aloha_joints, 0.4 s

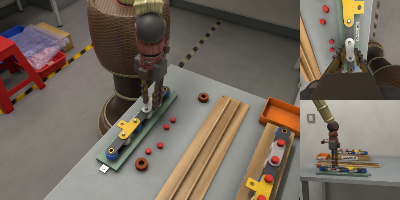R joints 60 19 37 93 0 30 41, 298 -461 852, 0 0 -100, -98 18 0, 29. Torso joints 236. Base. Camera 531 -1027 1481, -27 64 -72, 93 37 -1
[1.045, 0.338, 0.651, 1.621, -0.003, 0.528, 0.711, 0.22, 0.236, 0.000, 0.000, 0.000]

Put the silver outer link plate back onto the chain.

[1.046, 0.340, 0.651, 1.619, -0.004, 0.529, 0.716, 0.31, 0.236, 0.000, 0.000, 0.000]
